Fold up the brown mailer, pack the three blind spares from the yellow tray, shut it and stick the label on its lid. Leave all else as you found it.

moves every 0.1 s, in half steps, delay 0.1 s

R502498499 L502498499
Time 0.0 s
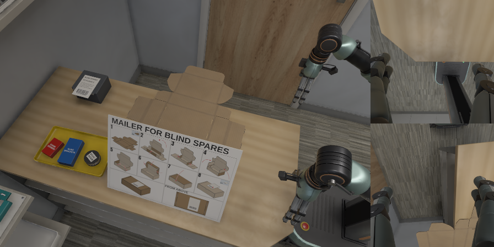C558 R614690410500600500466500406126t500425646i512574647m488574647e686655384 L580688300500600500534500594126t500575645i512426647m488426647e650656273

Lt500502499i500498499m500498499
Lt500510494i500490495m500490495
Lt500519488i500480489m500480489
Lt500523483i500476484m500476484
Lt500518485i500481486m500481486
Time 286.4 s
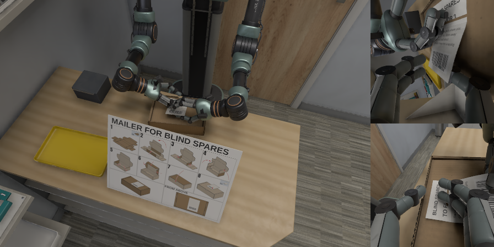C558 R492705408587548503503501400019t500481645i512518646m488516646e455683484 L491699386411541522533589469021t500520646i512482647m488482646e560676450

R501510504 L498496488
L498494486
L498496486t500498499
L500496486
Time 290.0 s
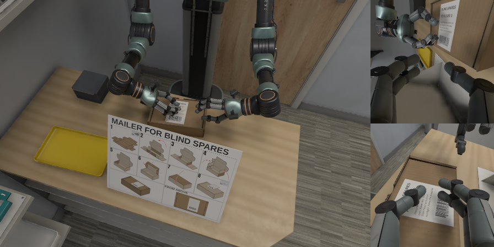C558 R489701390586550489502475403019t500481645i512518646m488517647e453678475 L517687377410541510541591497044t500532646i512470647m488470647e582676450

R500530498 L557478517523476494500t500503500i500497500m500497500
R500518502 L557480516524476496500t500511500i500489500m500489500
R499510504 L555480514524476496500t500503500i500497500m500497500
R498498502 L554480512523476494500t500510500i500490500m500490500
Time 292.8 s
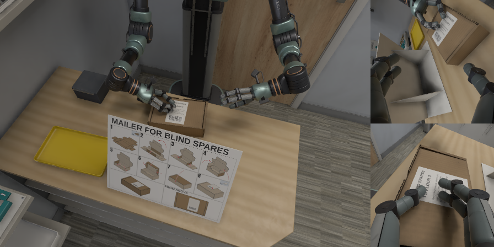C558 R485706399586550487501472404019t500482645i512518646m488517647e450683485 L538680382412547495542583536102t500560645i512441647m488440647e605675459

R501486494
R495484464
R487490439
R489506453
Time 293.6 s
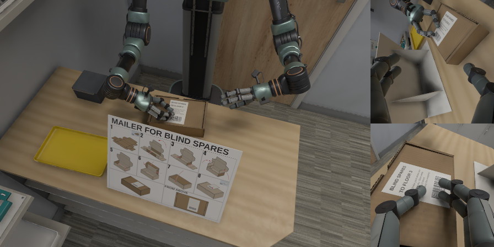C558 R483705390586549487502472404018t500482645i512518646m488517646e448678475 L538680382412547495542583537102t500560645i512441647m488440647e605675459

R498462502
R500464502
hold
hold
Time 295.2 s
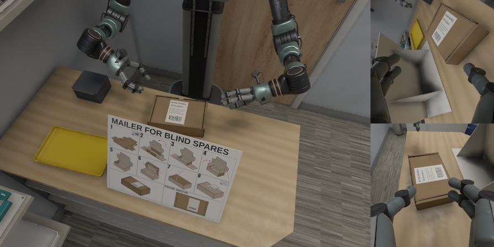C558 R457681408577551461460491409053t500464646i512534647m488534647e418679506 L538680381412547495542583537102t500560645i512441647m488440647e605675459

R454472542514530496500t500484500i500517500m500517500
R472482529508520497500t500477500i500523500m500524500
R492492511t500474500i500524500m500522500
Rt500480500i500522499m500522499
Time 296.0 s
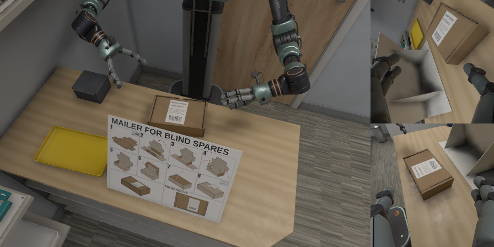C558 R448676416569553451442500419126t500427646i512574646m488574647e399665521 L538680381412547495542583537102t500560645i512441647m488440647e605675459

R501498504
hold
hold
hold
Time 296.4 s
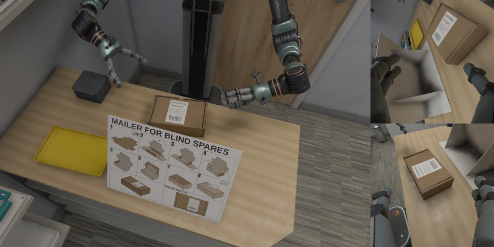C558 R448676416569553451442500418126t500425645i512574646m488574647e399665521 L538680381412547495542583537102t500560645i512441647m488440647e605675459

hold
hold
hold
hold
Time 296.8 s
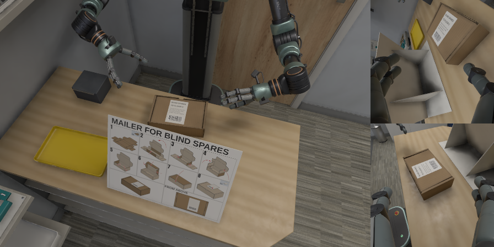C558 R448676416569553451442500418126t500425645i512574646m488574647e399665521 L538680381412547495542583537102t500560645i512441647m488440647e605675459

hold
hold
hold
hold
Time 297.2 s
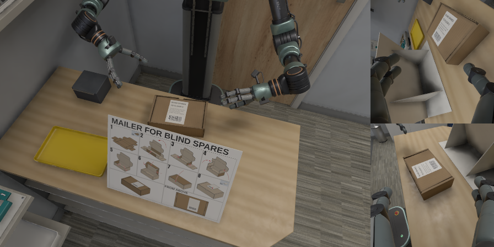C558 R448676416569553451442500418126t500425645i512574646m488574647e399665521 L538680381412547495542583537102t500560645i512441647m488440647e605675459

done
